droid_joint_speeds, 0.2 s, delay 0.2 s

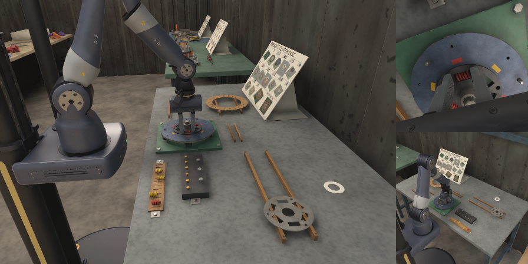R joints -13 31 110 0 39 -76, 405 78 59, 1 0 -100, -100 2 -1, 29. Torso joints 538. Base. Camera 386 -814 498, 6 89 -46, 100 -8 -3

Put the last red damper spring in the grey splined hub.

[0.42, -0.27, 0.18, 0.00, 0.09, -0.42, 0.73, 0.000, 0.000, 0.000, 0.00]
